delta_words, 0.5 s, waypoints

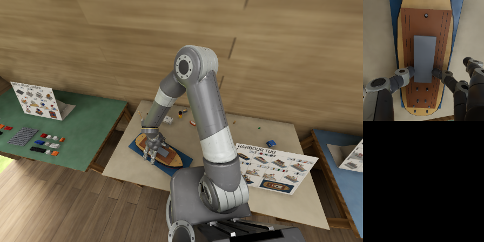R -160 829 349, 0 100 1, -54 0 -84, 37, tips 0 -32 175, 30 95 176, 0 29 177, -30 99 175. Base. Camera 926, 0 82 57, 100 0 0

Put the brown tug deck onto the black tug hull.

R right 1 down 4 open 9t500495501i500500500m500505500r500500500 B500500500
